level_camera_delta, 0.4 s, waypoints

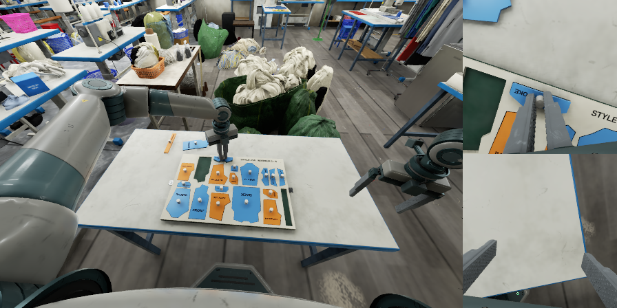R 489 516 240, 0 100 0, 91 0 -42, 128. L -42 592 501, 0 100 0, 92 0 40, 13. Base. Head 4 49. Camera 627, 0 75 66, 100 0 0

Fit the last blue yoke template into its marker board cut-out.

L500508500500500500487 B500500500 E500500
